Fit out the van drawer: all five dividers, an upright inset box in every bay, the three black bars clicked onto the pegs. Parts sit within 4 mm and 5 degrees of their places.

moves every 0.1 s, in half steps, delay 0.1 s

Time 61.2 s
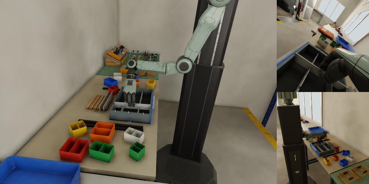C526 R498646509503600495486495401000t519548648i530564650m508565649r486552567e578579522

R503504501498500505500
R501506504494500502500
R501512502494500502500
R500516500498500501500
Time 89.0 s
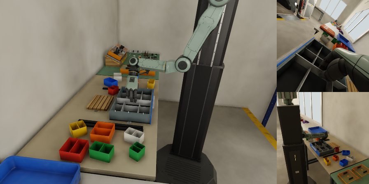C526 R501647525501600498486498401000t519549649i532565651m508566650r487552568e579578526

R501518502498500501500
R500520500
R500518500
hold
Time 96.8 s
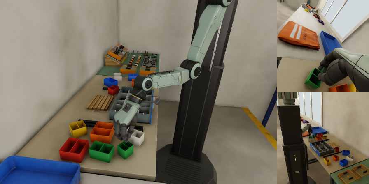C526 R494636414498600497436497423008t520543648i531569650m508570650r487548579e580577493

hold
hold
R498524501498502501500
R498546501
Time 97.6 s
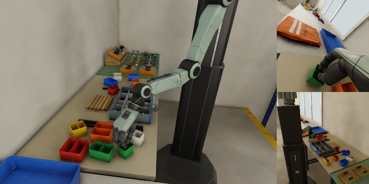C526 R493647414498600497435496424008t520543648i531569650m508570650r487548579e579577493

R500510500
Rt500503500i499498500m500499500
R503506501t501508498i499496499m500497499r500501497
Rt501513496i498493498m500495498r500500496
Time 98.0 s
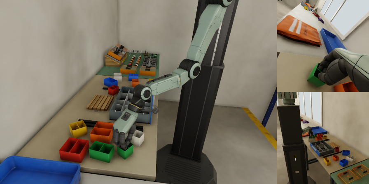C526 R493648414497600496435495424004t520544648i531568650m508567649r487548579e578576492

Rt499497501i500502500m501503501r500500501
Ri501503501
Rt500502500i500499500m500499500r500500502
Rt501510497i499495499m499496499r500500497
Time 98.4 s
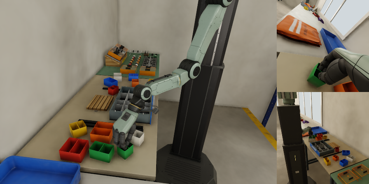C526 R493648414497600496435495424005t519544648i531569650m508568649r487548579e579577492

Rt501514495i499493498m499494498
Rr500500496
R503504501i499494498m500494498r500500497
R503500501r500500497
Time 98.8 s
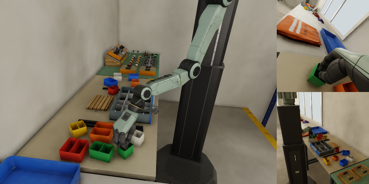C526 R493648414497600496435495424000t520548647i530566649m508566649r487548575e579577492

R503482501r500501497
R502456499r500501497
R500430500
R501416502t501512496r500501497
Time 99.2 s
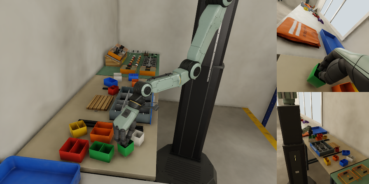C526 R494642414497600497435496424000t520548647i530565649m508565649r487549571e580577493

R501420502
R500434500
R499460498m499494497r500501498
R499484498
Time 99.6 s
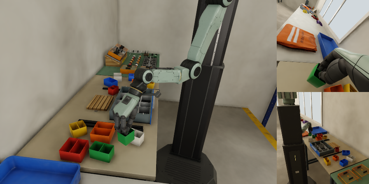C526 R494626414497600496435495424000t520548647i530565649m508565649r487550569e580577493

R500498500
hold
hold
R497500516500498500500
R493500539500494500500
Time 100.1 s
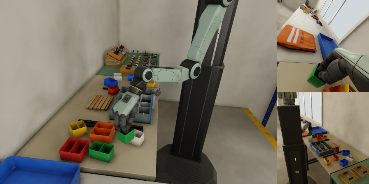C526 R494625414497600497435496424000t520548648i530565649m508565649r487551567e580577493

R488500568500488500500
R486500592498484501500
R484500608498482501500
R482502617499482498500
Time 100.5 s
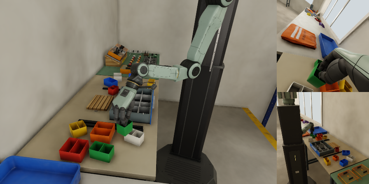C526 R491625431497600496443495418000t520548648i530565649m508565649r487551567e581579499

R479502618499480498500
R479502620500480500500
R479502620500480500500
R482500621499480498500
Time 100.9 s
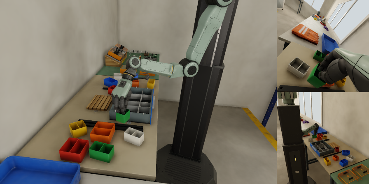C526 R487625457497600494456493411000t520548648i530565649m508565649r487551567e581580508

R480500622499480498500
R478502621500480500500
R478502621502480499500
R479500620501480497500
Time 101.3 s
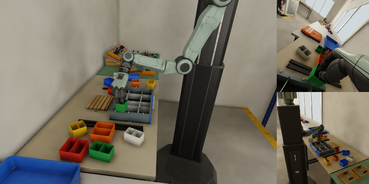C526 R482626483498600492470491405000t520548648i530565649m508565649r487551567e575578515

R479502620501480497500
R479506620501480497500
R484512603501482497500
R488514579501486497500
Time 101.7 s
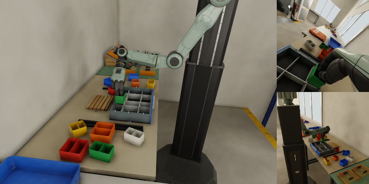C526 R478627509500600491485491402000t520548648i530565649m508565649r487551567e563572524

R492512548502492499500
R494506525
R498504511502498499500
R499500504
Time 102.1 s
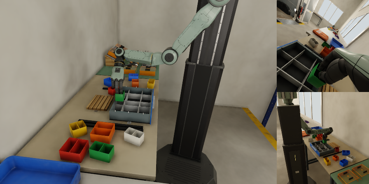C526 R477629519501600491490491401000t520548648i530565649m508565649r487551567e557568530

hold
R500500500
hold
Rt501511497r500501500
hold
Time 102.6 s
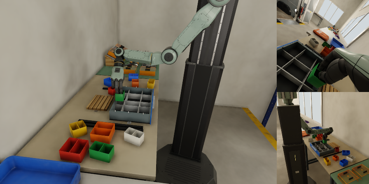C526 R477629519501600491490491401000t520548648i530565649m508565649r487551567e556568531

R501504496507500502500
R503512490517500505500
R504516492515500505500
R502516495507500502500
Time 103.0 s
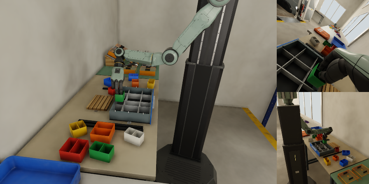C526 R477630519500600497491497400000t520548648i530566649m508565649r487552567e558569529

R499514498
R494512502
R494512502
R498512501
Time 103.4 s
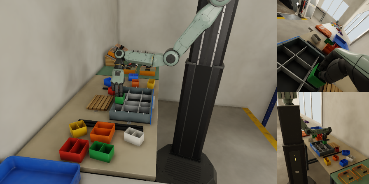C526 R477634518499600500491500400000t520548648i530566649m508565649r487552567e558569528

R499508498
R500504494
R499506496496500501500
R499510504492500501500
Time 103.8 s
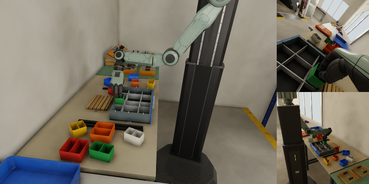C526 R476636518499600500491500400000t520548648i530566649m508565649r487552567e557569528

R501514508490500501500
R502518506492500503500
R501522504494500502500
R501524502
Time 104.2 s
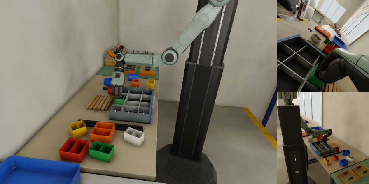C526 R476639518498600494491494401000t520548648i530566649m508565649r487552567e556568530

R501524502498500501500
R501522502496500499500
R501520502
R501518502498500501500
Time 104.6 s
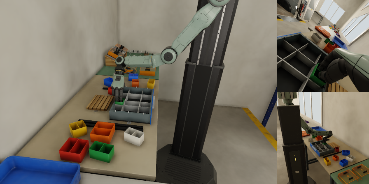C526 R477644519498600491491491401000t520548648i530566649m508565649r487552567e554567531

R503512501
hold
hold
Rt500510496m500494497
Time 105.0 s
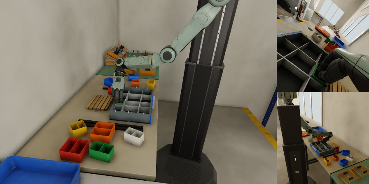C526 R477646519498599490491490401000t520548648i530566649m508565649r487552567e554566532

Rt500504498i500498499m500497498
Rt500499500i500501500m499500500
Rm500501500
Rt500499500i500501500m500501500
R500488500i500501500m500501500
R499470498t500499500m500501500
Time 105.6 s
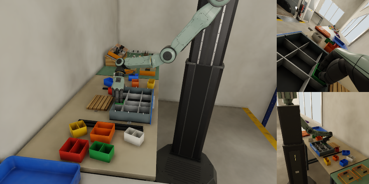C526 R477646519498599490491490401002t519546648i530567649m508567649r487552567e554566532

R496452482m500501500
R493444462t500498500r500498504
R488458432501500502500i500501500m500501500r500498506
R483484404t500498501m501501501r500499506
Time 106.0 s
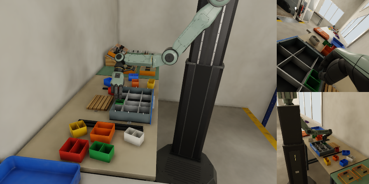C526 R475636514497600490491490401004t519545648i530568649m507568649r487551569e556568529

R479498389501500504500m501501501r500499507
R478500387502502506500r500499506
R479500389500502506500m500501500r500499505
R482500390501502508500
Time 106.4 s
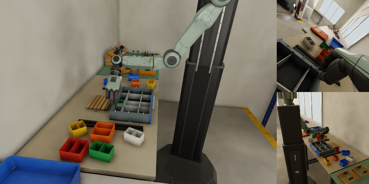C526 R471635490495600492490492401006t519543649i530569649m508569650r487549578e557569520

R481500388503504509500
R481500388504504511500
R481500388503504514500
R481502388503504514500
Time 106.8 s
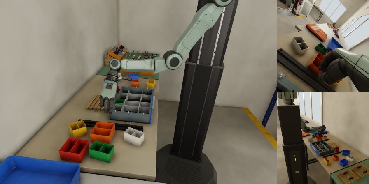C526 R466635465488599496489494401007t519543649i530569649m508570650r487549579e556569510

R484506404504502511500
R488508426504502511500
R492508454
R496506476499502504500
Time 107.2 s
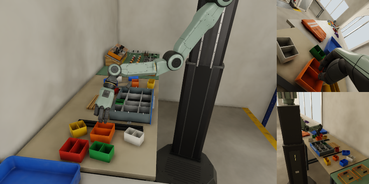C526 R463636446480598500487497401007t519543649i530569649m508570650r487549579e555567501

R496502489
R499500496
hold
R500500500501500502500
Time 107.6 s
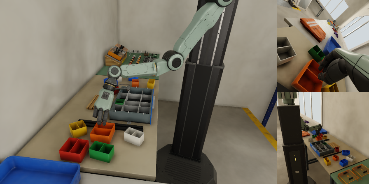C526 R462637444479598499487496401007t519543649i530569649m508570650r487549579e555567499

hold
hold
R499522503t500498500i500503501m500502500
R497546503499498498500t500497500
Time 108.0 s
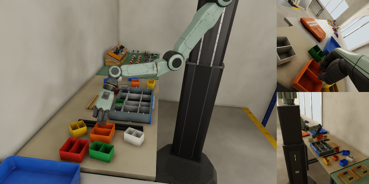C526 R462637444478598500487497401007t519543649i530569649m508570650r487549579e555567499

R497550503
R498540501
R500530500
R502520499
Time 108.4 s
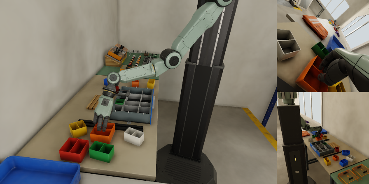C526 R461648444479598499487497401012t519540649i530571650m508572650r487549579e551564498

hold
R500502500
hold
hold
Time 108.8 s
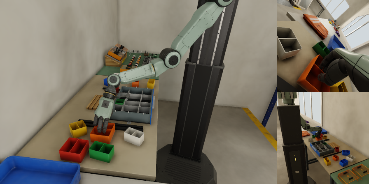C526 R462649444479598499487497401012t519540649i530571650m508572650r487549579e550563498

Rt501504500i500497500m500498500
Rt501507500i500494500m500495500
Ri500493500m500495500
Rt500506500i500493500m500495500
